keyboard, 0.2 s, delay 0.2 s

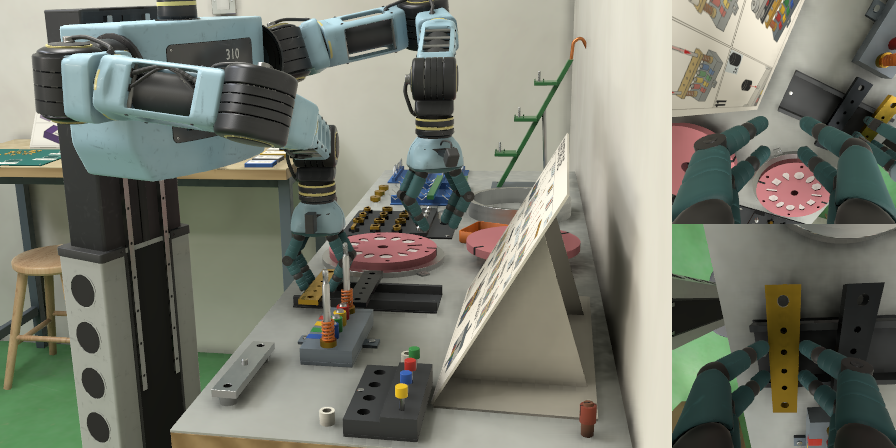R -41 449 1354, 0 100 0, 97 0 -24, 30, tips 19 -23 131, 19 23 131, -19 24 131, -19 -23 131. L 146 351 1345, 0 100 0, -98 0 -20, 32, tips 19 24 131, 19 -24 131, -19 -23 131, -19 23 131. Base. Camera 1302, -1 25 97, 100 4 0

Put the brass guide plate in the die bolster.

R> x19 thumb 0 18 -8 index 0 -27 -13 middle 0 -27 -13 ring 0 27 -12
